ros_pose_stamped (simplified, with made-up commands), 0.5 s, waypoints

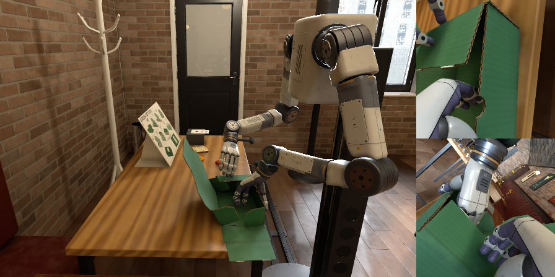R 352 -46 898, 22 40 -89, -12 91 39, 31, tips 16 27 123, 20 75 125, 4 71 125, -13 68 121, -28 70 109. L 268 90 832, 0 34 -94, -73 64 23, 96, tips 15 12 123, 25 -93 127, 4 -106 125, -12 -106 122, -29 -104 102. Base. Camera 417 995 1413, 2 -94 -33, -100 -2 0
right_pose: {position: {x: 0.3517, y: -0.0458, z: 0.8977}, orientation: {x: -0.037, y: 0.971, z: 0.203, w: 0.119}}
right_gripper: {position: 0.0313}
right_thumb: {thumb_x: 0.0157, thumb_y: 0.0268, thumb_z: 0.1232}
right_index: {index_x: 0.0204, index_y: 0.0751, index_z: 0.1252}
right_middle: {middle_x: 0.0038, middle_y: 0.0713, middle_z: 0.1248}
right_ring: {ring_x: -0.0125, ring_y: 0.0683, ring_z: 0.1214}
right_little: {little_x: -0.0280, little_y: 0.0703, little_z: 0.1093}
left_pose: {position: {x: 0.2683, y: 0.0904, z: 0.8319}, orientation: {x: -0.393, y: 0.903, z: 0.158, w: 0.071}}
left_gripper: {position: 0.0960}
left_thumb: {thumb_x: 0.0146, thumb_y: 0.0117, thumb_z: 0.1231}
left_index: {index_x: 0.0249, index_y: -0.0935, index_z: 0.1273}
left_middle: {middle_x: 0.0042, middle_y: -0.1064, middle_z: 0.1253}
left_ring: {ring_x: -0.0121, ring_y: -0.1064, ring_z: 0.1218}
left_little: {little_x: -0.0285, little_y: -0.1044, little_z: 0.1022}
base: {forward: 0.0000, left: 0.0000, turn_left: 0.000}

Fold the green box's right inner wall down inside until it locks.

right_pose: {position: {x: 0.3515, y: -0.0509, z: 0.8922}, orientation: {x: -0.004, y: 0.943, z: 0.321, w: 0.083}}
right_gripper: {position: 0.0451}
right_thumb: {thumb_x: 0.0148, thumb_y: 0.0150, thumb_z: 0.1239}
right_index: {index_x: 0.0211, index_y: 0.0778, index_z: 0.1252}
right_middle: {middle_x: 0.0037, middle_y: 0.0774, middle_z: 0.1248}
right_ring: {ring_x: -0.0125, ring_y: 0.0772, ring_z: 0.1215}
right_little: {little_x: -0.0278, little_y: 0.0795, little_z: 0.1094}
left_pose: {position: {x: 0.2700, y: 0.0932, z: 0.8124}, orientation: {x: -0.391, y: 0.903, z: 0.164, w: 0.069}}
left_thumb: {thumb_x: 0.0156, thumb_y: 0.0117, thumb_z: 0.1231}
left_index: {index_x: 0.0214, index_y: -0.0990, index_z: 0.1258}
left_middle: {middle_x: 0.0042, middle_y: -0.1068, middle_z: 0.1253}
left_ring: {ring_x: -0.0120, ring_y: -0.1066, ring_z: 0.1217}
left_little: {little_x: -0.0284, little_y: -0.1046, little_z: 0.1024}
base: {forward: 0.0000, left: 0.0002, turn_left: 0.001}
